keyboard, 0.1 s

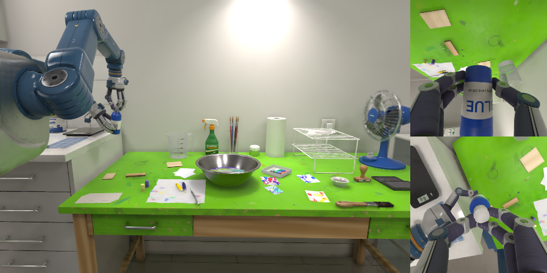R -437 98 1193, -13 98 14, 91 17 -37, 10, tips 0 -13 144, 12 23 146, -12 6 144. L -453 204 1211, 68 73 6, 2 -11 99, 39, tips 0 28 145, 12 -29 146, -12 -27 146. Camera 419, 0 20 98, 100 0 0

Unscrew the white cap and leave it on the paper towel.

R> d1 s2 i2 q11 l1 x10 L> x15
